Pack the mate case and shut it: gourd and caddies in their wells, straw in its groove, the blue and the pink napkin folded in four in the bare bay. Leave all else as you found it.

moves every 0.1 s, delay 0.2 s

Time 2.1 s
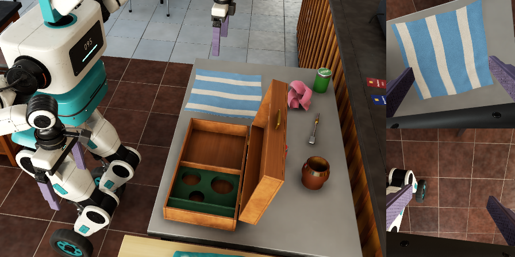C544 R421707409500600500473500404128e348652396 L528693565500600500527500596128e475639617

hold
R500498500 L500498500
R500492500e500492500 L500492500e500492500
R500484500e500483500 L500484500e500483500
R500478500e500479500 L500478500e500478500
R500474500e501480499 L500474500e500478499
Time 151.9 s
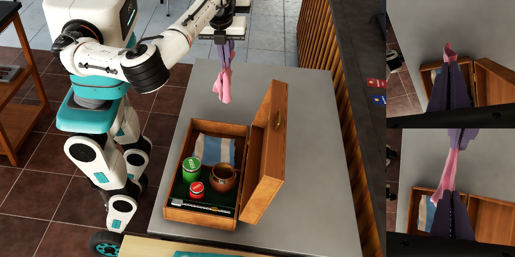C544 R529668500514595527598492480003e479617418 L533668523508599493598491481002e511623595

R501498508501500501540 L501497508501500501500e498495504
R501500501501500500540 L500500501
R500500497501500500540 L501500500
R497502485500500501524 L501500502500500501500
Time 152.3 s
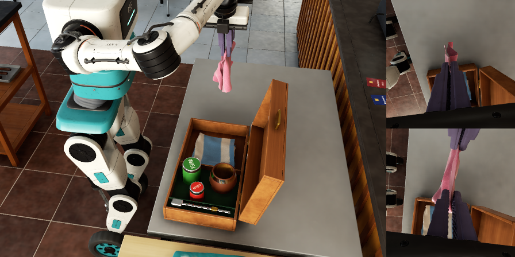C544 R529666508510596528598495480018e484614426 L534665530504600494598495480002e508618604

R494505470500500502513 L500500502500500503500e499496499
R492506462501500503500 L500500500501500504500e499495497
R491506464501500503500 L500500500501500503500
R495504478
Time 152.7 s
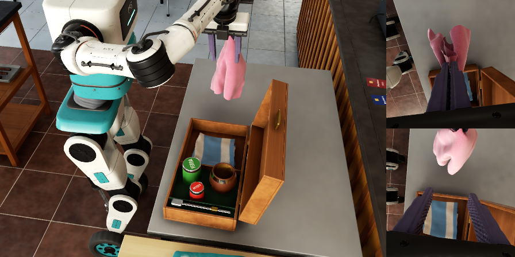C544 R528667500509596528598497480060e481616421 L534666531501600494598498480002e508617603

R499501493500499501500
R500500500
hold
hold
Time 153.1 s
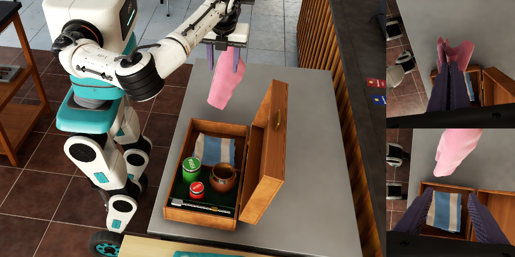C544 R526668492506595530598500481060e476619414 L534666531499600495598500480002e508616603

hold
hold
hold
hold
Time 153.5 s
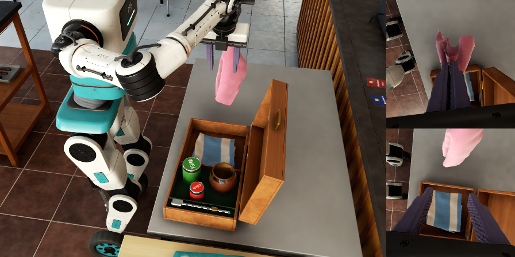C544 R526668492506595529598500481060e476619414 L534666531499600495598500480002e508616603

hold
hold
hold
hold
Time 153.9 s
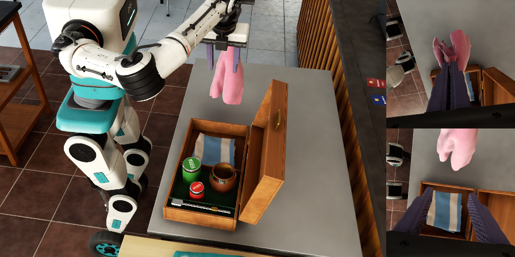C544 R526668492506595529598500481060e476619414 L534666531499600495598500480002e508616603

hold
hold
hold
hold
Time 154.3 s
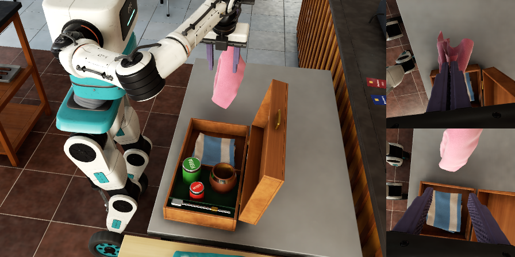C544 R526668492506595529598500481060e476619414 L534666531499600495598500480002e508616603

hold
hold
hold
hold
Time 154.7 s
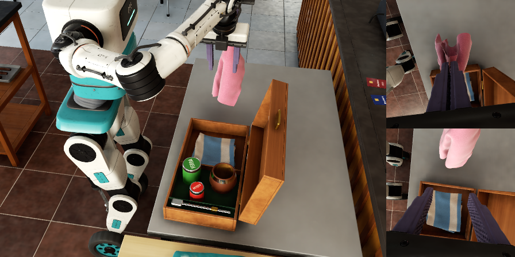C544 R526668492506595529598500481060e476619414 L534666531499600495598500480002e508616603

hold
hold
hold
hold
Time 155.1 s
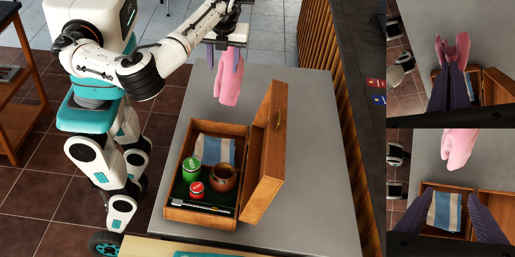C544 R526668492506595529598500481060e476619414 L534666531499600495598500480002e508616603

hold
hold
hold
hold
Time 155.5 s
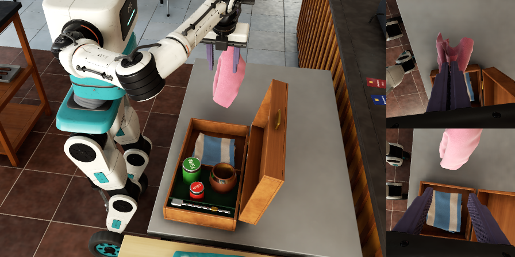C544 R526668492506595529598500481060e476619414 L534666531499600495598500480002e508616603

hold
hold
hold
hold
